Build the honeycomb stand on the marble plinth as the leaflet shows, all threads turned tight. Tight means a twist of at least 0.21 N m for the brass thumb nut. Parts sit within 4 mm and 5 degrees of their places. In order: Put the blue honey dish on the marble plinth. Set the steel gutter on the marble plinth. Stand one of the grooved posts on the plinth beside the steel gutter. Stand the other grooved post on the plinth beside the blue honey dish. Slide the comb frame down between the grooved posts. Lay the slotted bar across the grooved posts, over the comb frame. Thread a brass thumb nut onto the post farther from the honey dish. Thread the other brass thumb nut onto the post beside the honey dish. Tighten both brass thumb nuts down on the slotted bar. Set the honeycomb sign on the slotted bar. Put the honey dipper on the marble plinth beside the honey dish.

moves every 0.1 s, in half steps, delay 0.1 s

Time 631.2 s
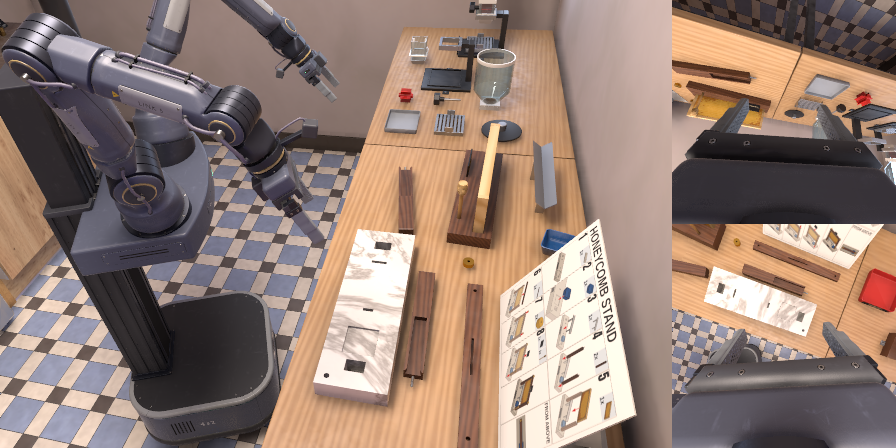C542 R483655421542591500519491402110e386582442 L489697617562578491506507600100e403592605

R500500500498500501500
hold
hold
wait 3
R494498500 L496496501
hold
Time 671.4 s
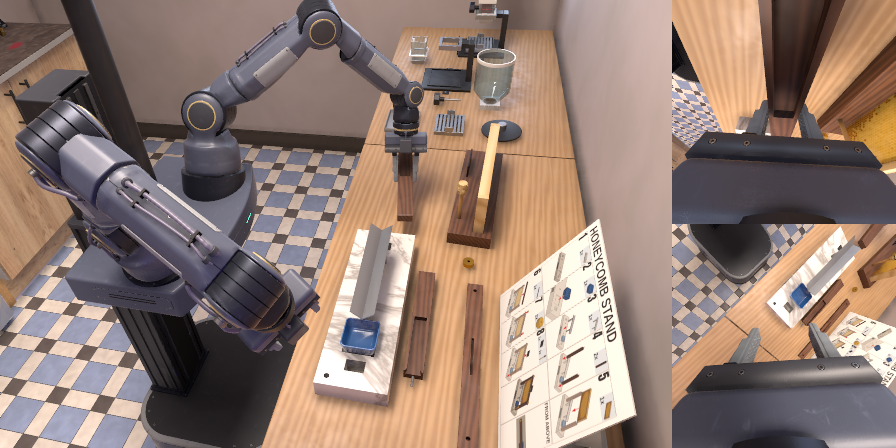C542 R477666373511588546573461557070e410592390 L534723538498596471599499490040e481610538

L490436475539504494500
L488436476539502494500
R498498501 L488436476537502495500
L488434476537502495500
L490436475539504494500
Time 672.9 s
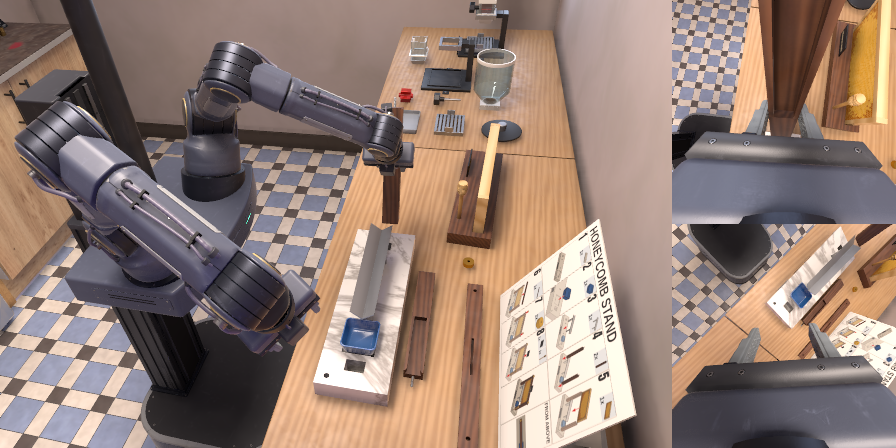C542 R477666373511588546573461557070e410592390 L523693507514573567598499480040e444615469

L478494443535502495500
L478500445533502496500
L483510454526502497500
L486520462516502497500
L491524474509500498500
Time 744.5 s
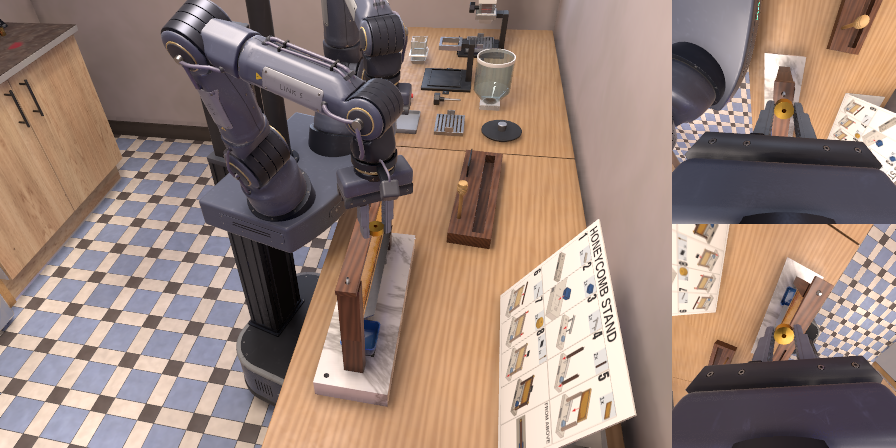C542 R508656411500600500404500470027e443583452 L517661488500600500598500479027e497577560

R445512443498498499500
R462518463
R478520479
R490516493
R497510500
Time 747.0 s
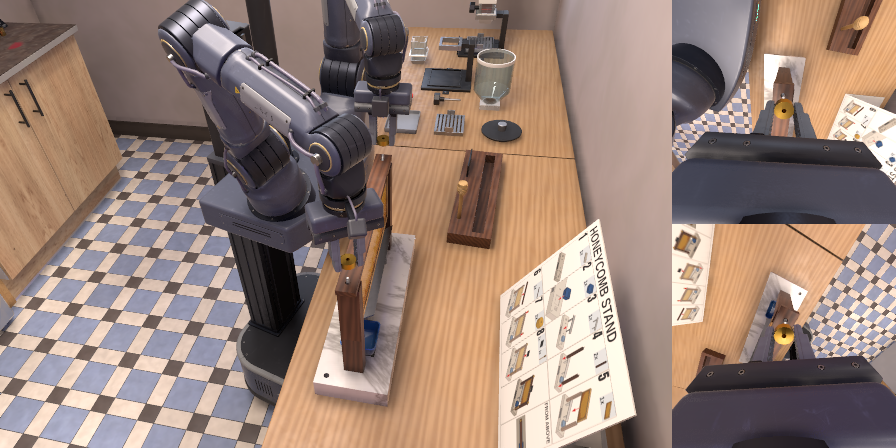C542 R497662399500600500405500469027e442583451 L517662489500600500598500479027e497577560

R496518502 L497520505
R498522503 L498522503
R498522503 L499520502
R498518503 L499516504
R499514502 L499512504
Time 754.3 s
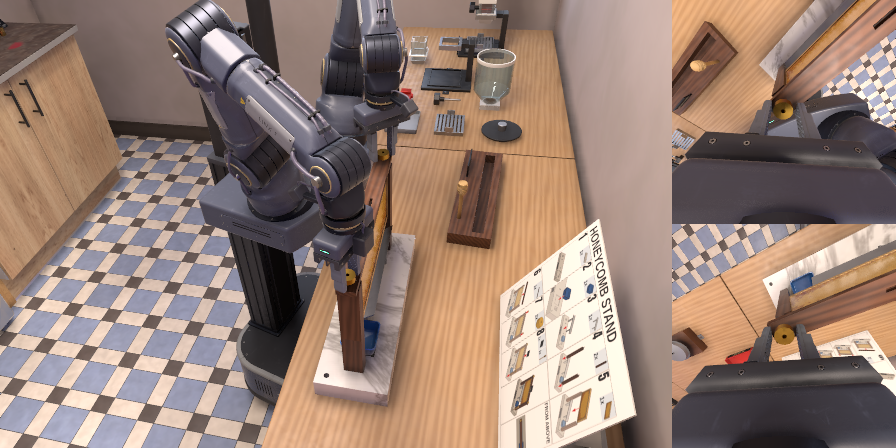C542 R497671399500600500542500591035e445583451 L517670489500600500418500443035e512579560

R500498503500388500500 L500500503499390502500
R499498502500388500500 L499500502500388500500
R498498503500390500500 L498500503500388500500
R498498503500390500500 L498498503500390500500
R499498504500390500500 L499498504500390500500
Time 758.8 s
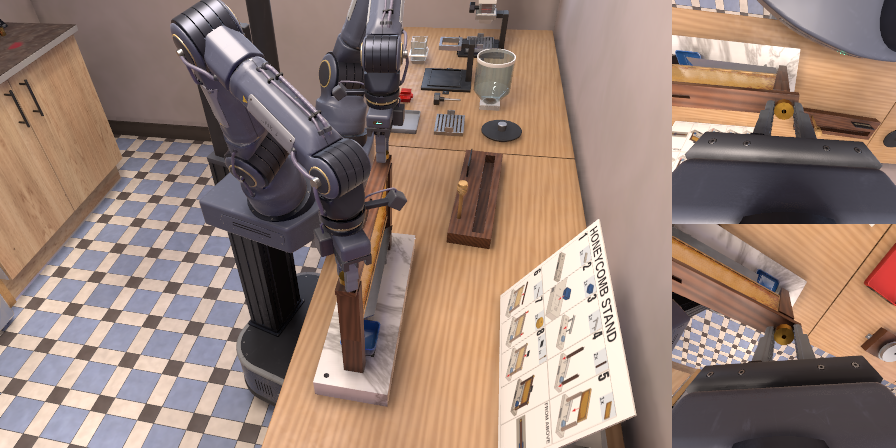C542 R497671399500600500516500401027e447583452 L517670489500600500541500591027e528584561

R498496503500568500500 L499498502498614499500
L499498502498606499500
L498498503500570500500
L498498503500530500500
hold
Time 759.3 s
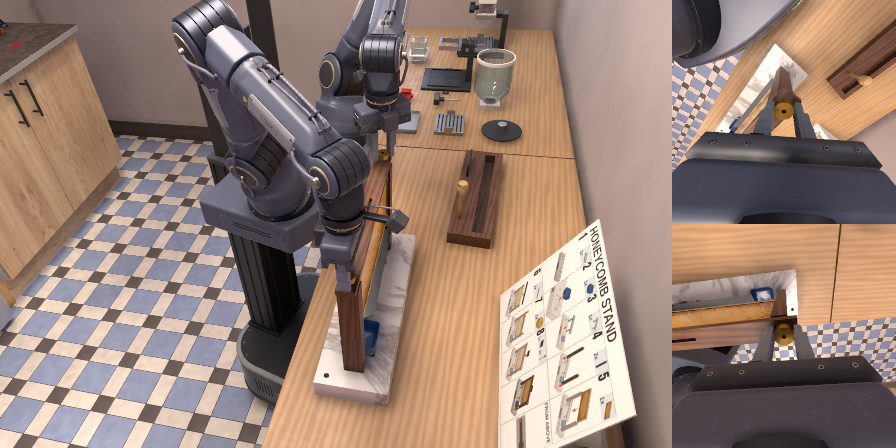C542 R497671399500600500476500403027e447583452 L517670489500600500594500534027e533586561

hold
L500498503
hold
hold
hold
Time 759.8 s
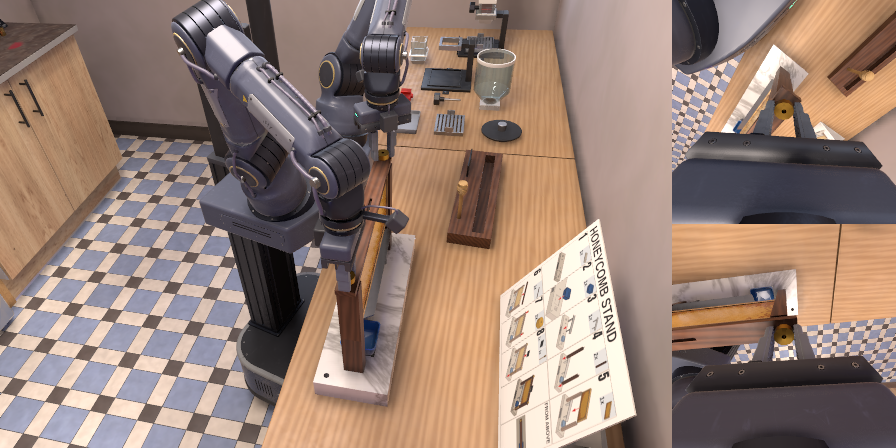C542 R497671399500600500476500403027e447583452 L517670489500600500594500533027e533586561

hold
R499496502499502502510 L498498503500500500510
R499496502499502502508 L498498503500500500508
R499496502500500500500
hold
R498498503500476500500 L500500503500476500500
R499498504500436500500 L500500503500434500500
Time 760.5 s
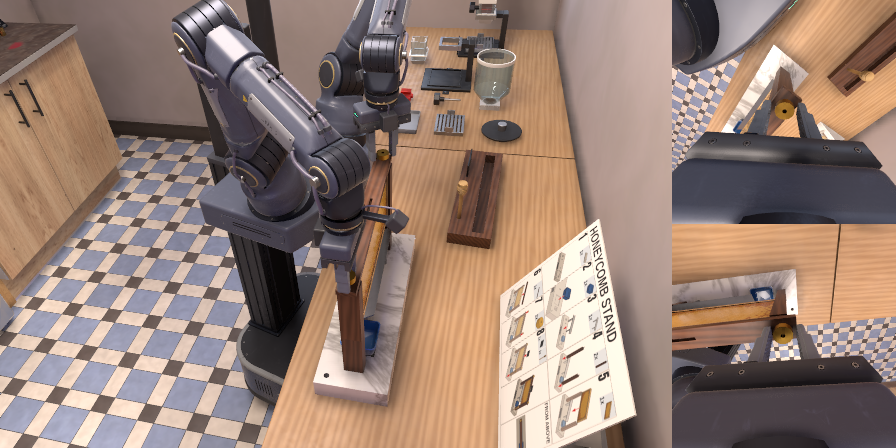C542 R497671399500600500481500402035e447583452 L517670489500600500592500538035e533586561

R499498504500404500500 L499498502498402499500
R500498503500390500500 L498498503498392499500
R499498502500388500500 L499498504500388500500
R499498502500388500500 L500500503499388502500
R498498503500390500500 L499500502499390502500
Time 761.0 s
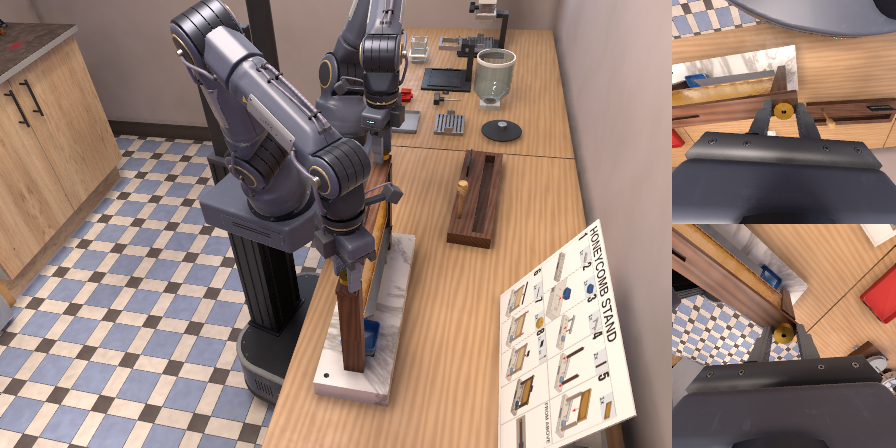C542 R497671399500600500567500426035e446583452 L517670489500600500525500597035e527583562

R498498503500390500500 L498498503500392500500e471490499
R499498504500390500500 L500498503500390500500
R500498503500388500500 L499498502500388500500
R500498503500388500500 L500500503500388500500
R499498502500388500500 L499498504500388500500
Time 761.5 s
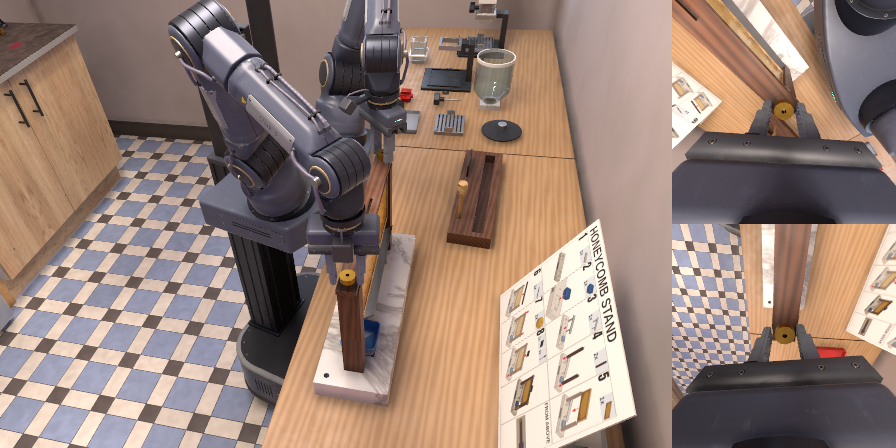C542 R497671399500600500600500504035e446583451 L517670489500600500441500581035e522581561

R498498503500388500500 L498498503500390500500
R499498504500388500500 L498498503500388500500
R499498502500390500500 L499500502500390500500
R499498502500388500500 L500500503500388500500
R499498502500390500500 L500500503500390500500
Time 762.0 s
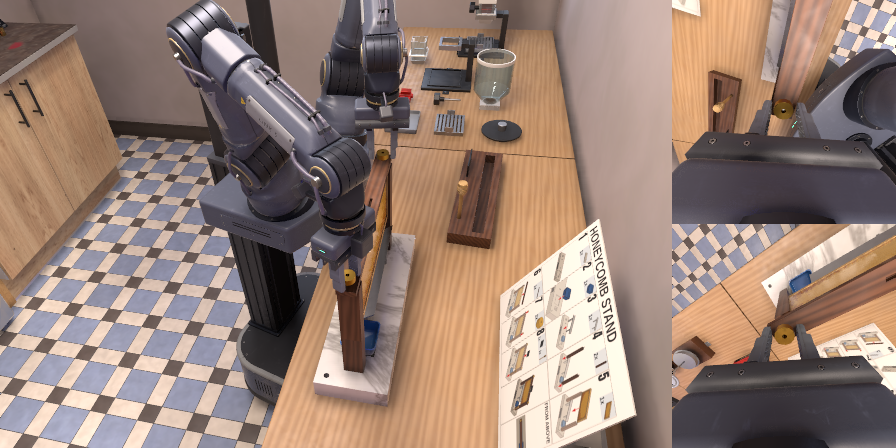C542 R497671399500600500552500585035e445583451 L517670489500600500400500497035e516580561

R499498504500388500500 L499498504500388500500
R500498503500388500500 L498498503498390499500
R500498503500388500500 L499498502498390499500
R499498502500388500500 L499500502499388502500e472496495
R498498503500390500500 L500500503499388502500
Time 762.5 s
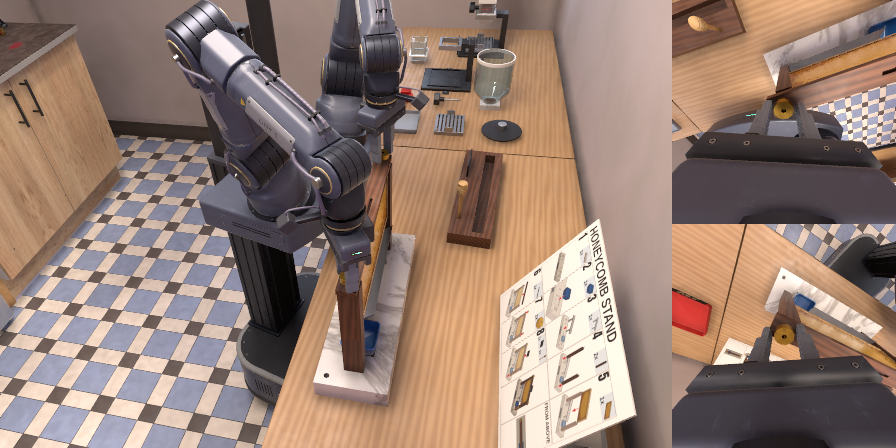C542 R497671399500600500449500586035e445584450 L517670489500600500456500410035e510579560

R498498503500388500500 L498498503500388500500
R499498504498390499500 L498498503500390500500
R500498503500388500500 L499498504500388500500
R500498503500390500500 L499500504500390500500
R499498502500390500500 L499500504500392500500
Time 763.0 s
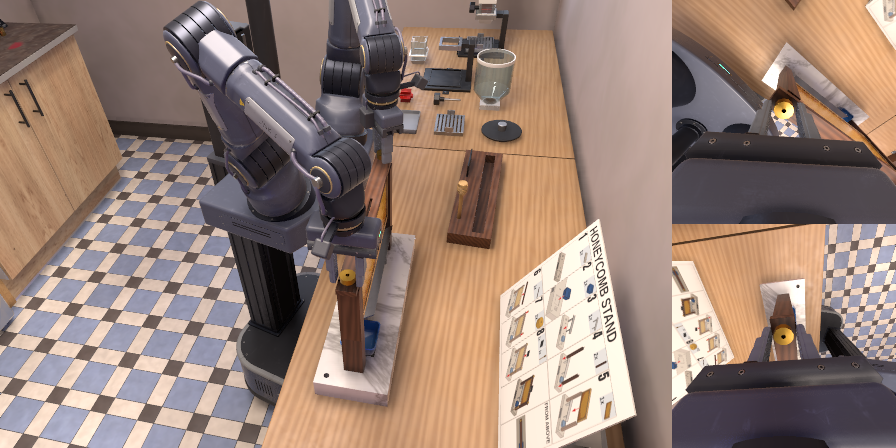C542 R497671399499600500401499515035e444584450 L517670489500600500542500409035e504578559

R498498503500390500500 L499498502498392499500
R499496504500412500500 L498498503498412499500
R498498503500454500500 L498498503500452500500
hold
R500498503500498500500
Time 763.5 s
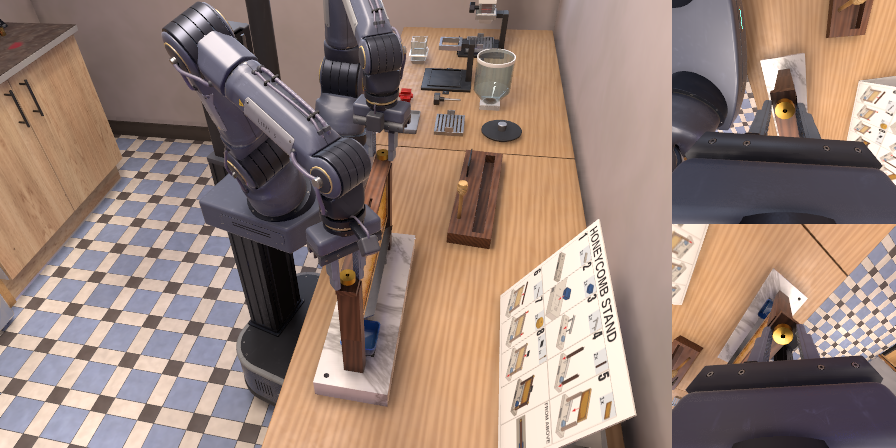C542 R497671399500600500414500449035e444584449 L517670489500600500590500457035e499578558

R500498503500500500484 L500500503498500499484
hold
hold
hold
hold
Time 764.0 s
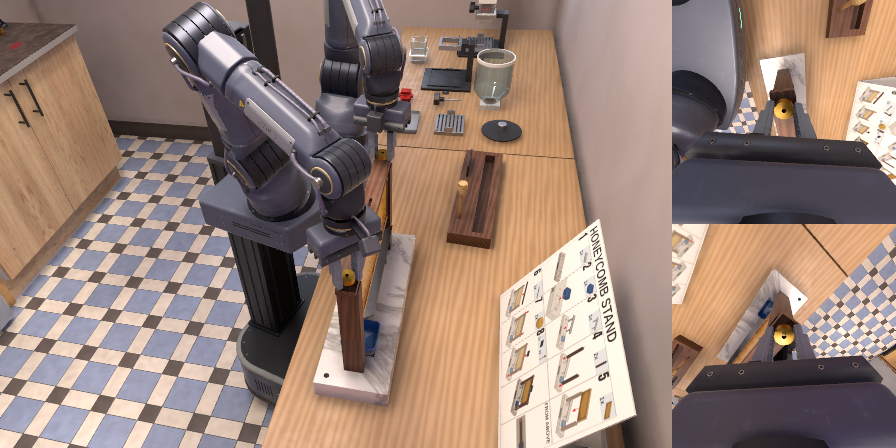C542 R497671399500600500414500449027e444584449 L517670489500600500590499457027e499578558

hold
R498498503500524500500 L499498504500524500500
R498498503498566499500 L499498504500566500500
R498498503498598499500 L499498504500600500500
R499498504500610500500 L498498503500612500500
R499498504500610500500 L499498502500610500500
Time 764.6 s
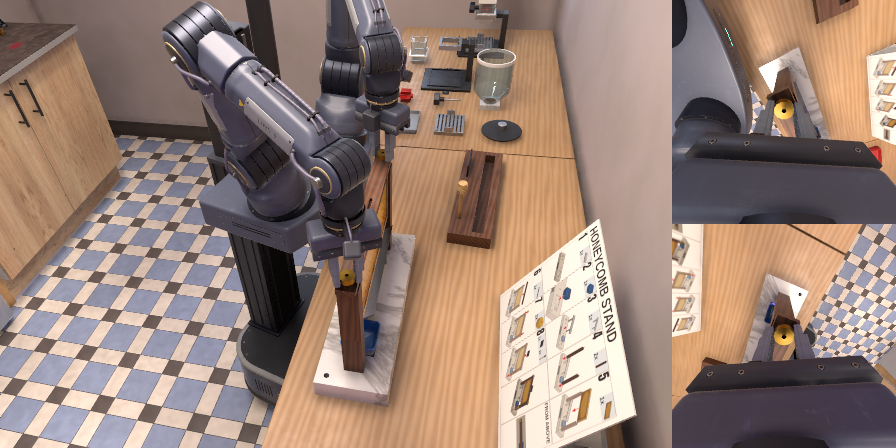C542 R497671399500600500400500495027e444584450 L517670489500600499559499419027e503578559

R499498504500612500500 L499498502500610500500
R498498503498612499500 L500498503500612500500
R498498503498612499500 L499498504500612500500
R499498502498612499500 L498498503500612500500
R500498503500610500500 L498498503501610498500e516502502
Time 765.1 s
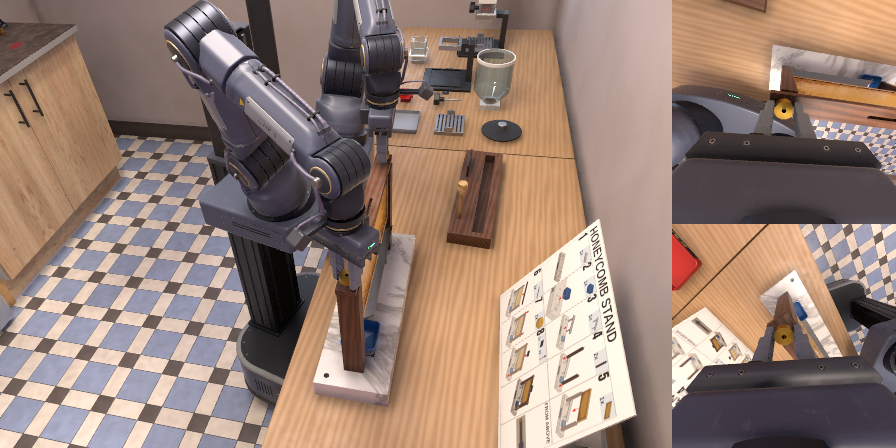C542 R497671399500600500433500574027e444584450 L517671489500600500475500403027e509579560

R500498503500614500500 L499498502501612498500
R499498502498610499500 L500498503500610500500
R499498502498612499500 L500498503500612500500
R499498502499612502500 L499498502500612500500
R499498502499612502500 L498498503498612499500
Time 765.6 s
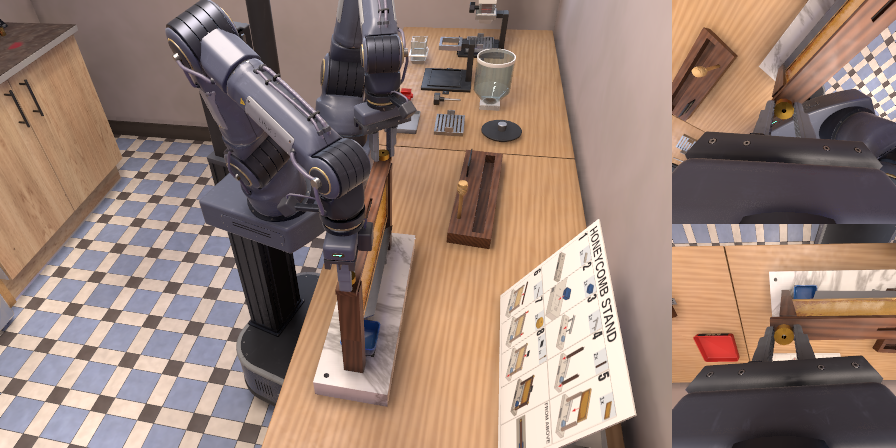C542 R497671399500600500524500597027e445583451 L517671489500600500406500467027e514579561

R499498502497610500500 L498498503498610499500
R499498502498614499500 L498498503500612500500
R499498502498610499500 L500498503500610500500
R499498502500612500500 L500498503500612500500
R499498502500612500500 L500498503500612500500
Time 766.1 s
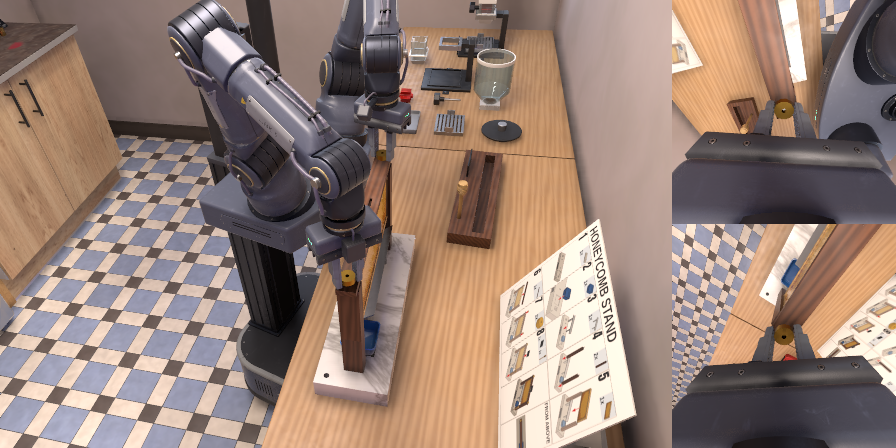C542 R497671399500600500597500525027e446583451 L517671489500600500426500567027e522581561

R498498503500614500500 L498498503500612497500e514504500
R498498503500612500500 L498498503498612499500
R498498503499612502500 L498498503498612499500
R499498502499610502500 L499498502500610500500
R499498502500610500500 L499498502500610500500
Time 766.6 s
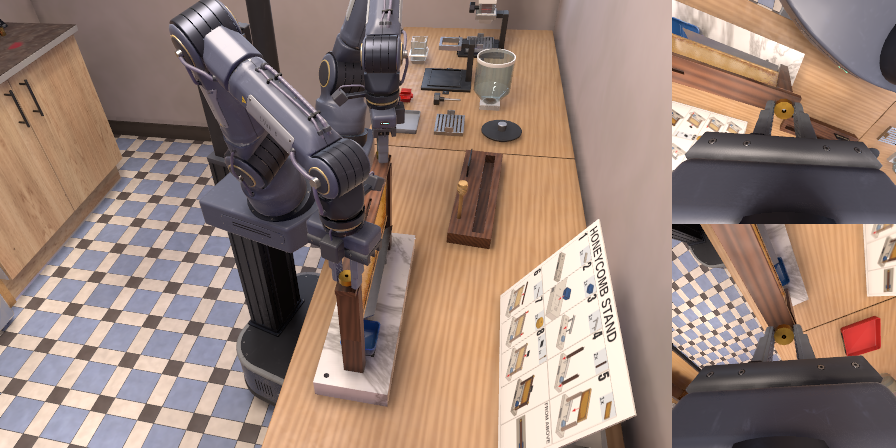C542 R497671399500600500580500440027e446583452 L517671489500600500506500600027e525582561

R498498503500612500500 L499498502500612500500
R498498503500614500500 L499498504500612500500
R498498503500612500500 L499498504500612500500
R498498503500586500500 L499498502500586500500
R500498503499544502500 L499498502500544500500
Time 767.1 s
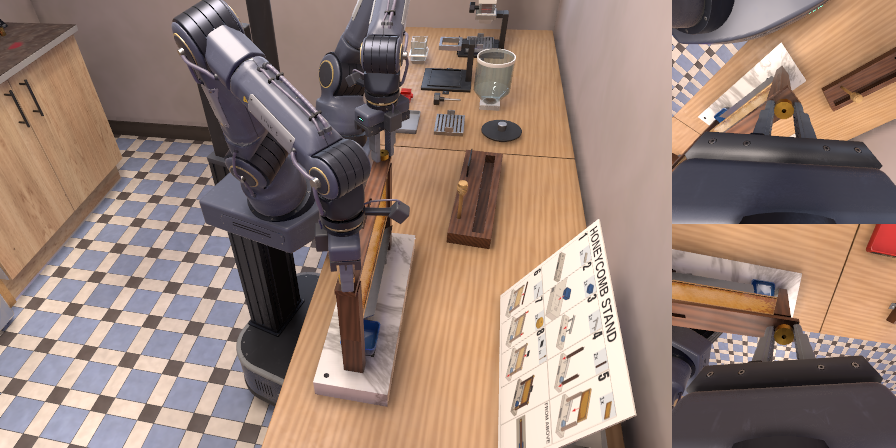C542 R497671399500600500486500401027e447583452 L517671489500600500590500543027e533586561

hold
hold
R498498503498500499500
hold
hold
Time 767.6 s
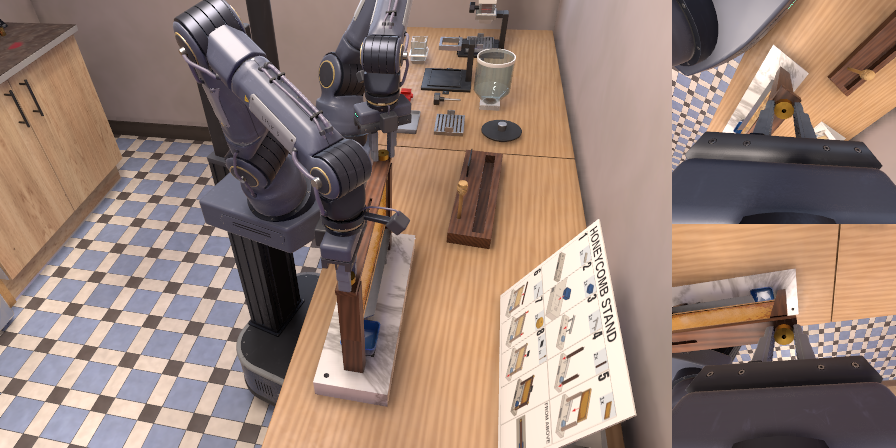C542 R497671399500600500474500403027e447583452 L517671489500600500595500532027e534586561

hold
R499498502500500500510 L498498503498500499510
R499498502500500500508 L498498503498500499508
hold
hold
hold
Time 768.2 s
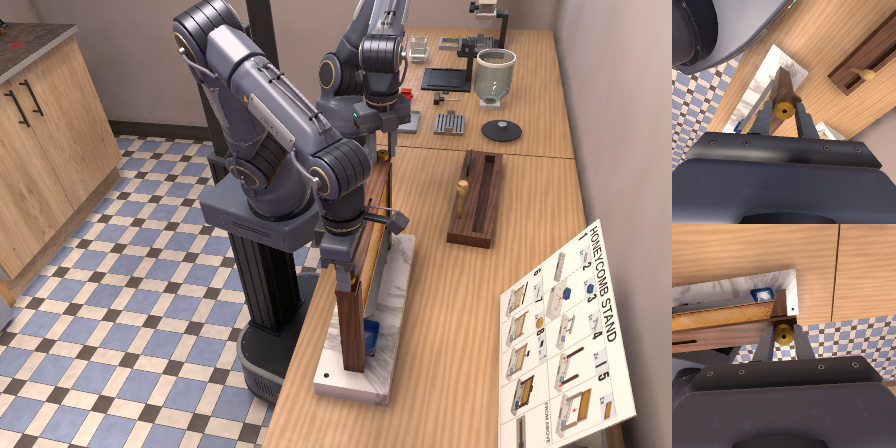C542 R497671399500600500474500403031e447583452 L517671489501600500595500532035e534586561

L500500503
R499498504500476500500 L500500503500476500500
R499498504500434500500 L500500503500434500500
R499498502500404500500 L498498503499404502500
R497498500500392500500 L498498503499392502500
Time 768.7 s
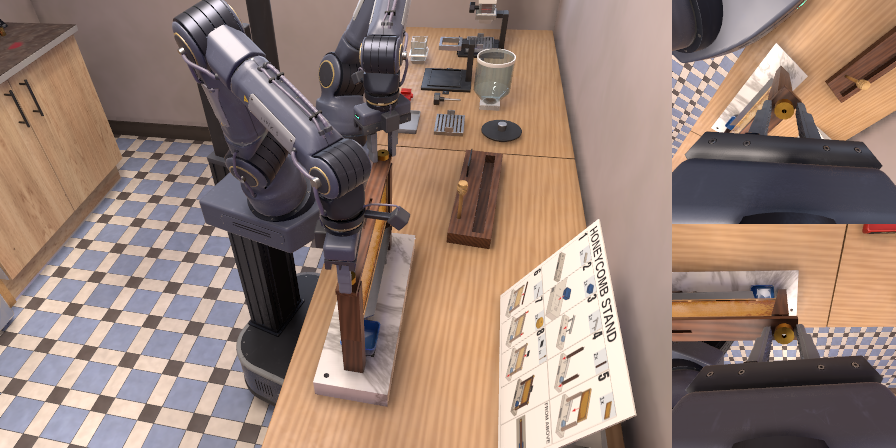C542 R497671399500600500494500400035e447583452 L517671489501600500586500551035e532585561

R499498502500390500500 L499498502500392500500
R499498504500388500500 L500498503500390500500
R499498504500388500500 L500498503500388500500
R498496503500390500500 L499500504500388500500
R499498502500390500500 L499500502500390500500e470490498
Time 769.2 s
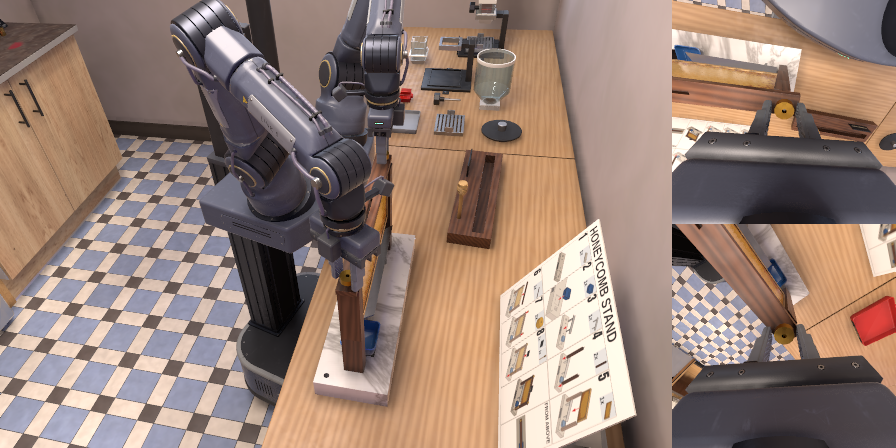C542 R497671399500600500579500439035e446583452 L517671489500600500507500600035e526583562

R499498502500388500500 L498498503500388500500
R499498502500388500500 L499498502500388500500
R499498504500390500500 L500498503500390500500
R500498503500388500500 L499500502500390500500
R500498503500388500500 L498498503498390499500
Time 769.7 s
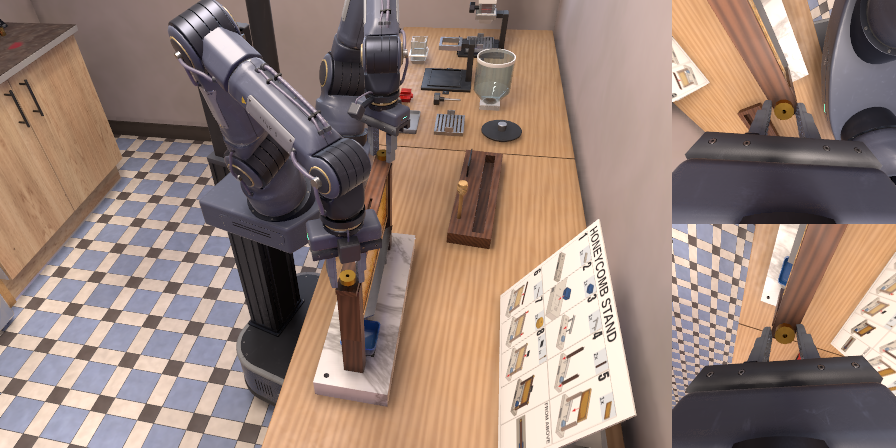C542 R497671399500600500591500541035e446583451 L517671489500600500415500553035e518580561

R499498502500388500500 L498500503500388500500
R498498503500390500500 L499500504500390500500
R499498504500390500500 L500500503499390502500
R498498503500390500500 L500498503498390499500
R499498504500390500500 L498498503500390500500
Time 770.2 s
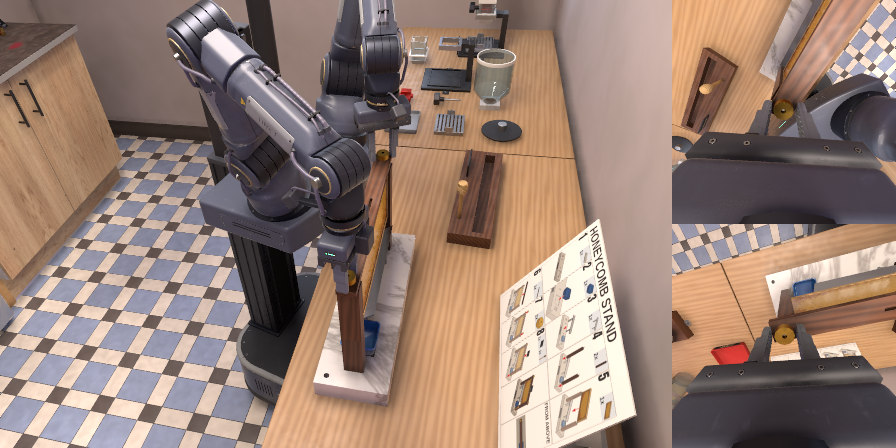C542 R497671399500600500526500597035e445583451 L517671489500600500405500468035e514579561

R499498502500390500500 L498498503500390500500
R500498503500388500500 L500500503499388502500
R499498502500390500500 L500500503500390500500
R498498503500390500500 L498498503500390500500
R498498503500390500500 L498498503500390500500
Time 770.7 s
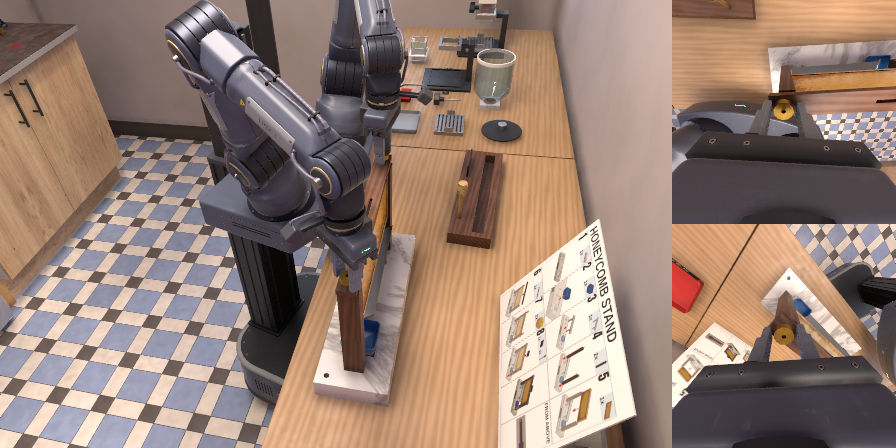C542 R497671399500600500427500569035e444584450 L517671489500600500483500401035e507578559

R499498504498390499500 L498498503498390499500e469496495
R500498503498390499500 L500500503498390499500
R500498503500388500500 L499498502500388500500
R499498502500390500500 L500500503499390502500
R500498503500412500500 L500498503499412502500
